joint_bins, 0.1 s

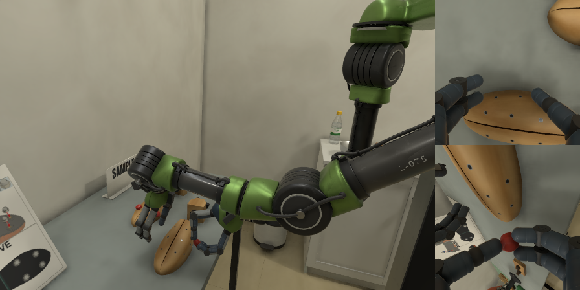R joints -33 -11 108 -74 -37 -87, 556 -28 73, 73 20 -65, -68 30 -68, 10, tips 0 -14 129, 12 13 130, -12 14 130. L joints -22 44 53 39 -88 86, 675 -92 70, 17 -5 -98, -40 -92 -2, 59, tips 0 38 146, 12 -38 147, -12 -37 146. Torso joints 576. Base. Camera 527 564 543, -3 -95 -32, -100 1 5

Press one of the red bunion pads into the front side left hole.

126 129 127 128 129 114 0 128 128 128 128 128 128 128 128 128 128 128 128 128 128 128 119 128 128 128 128 128 128 128 128 128 128 128 128 128
